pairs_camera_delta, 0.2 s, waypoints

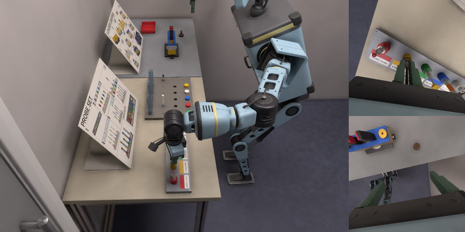R 109 -675 1697, 0 71 71, -2 -71 71, 110. L -4 172 1080, -1 71 71, -31 -67 67, 11. Base. Camera 935, 0 -71 -70

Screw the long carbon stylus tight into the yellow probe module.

R: position x=+0 y=+0 z=+0 | L: position x=+0 y=+0 z=+0 rotation rx=-0.1 ry=+0.0 rz=+0.0 grip=-11 | base forward=+0 left=+0 turn_left=+0.0
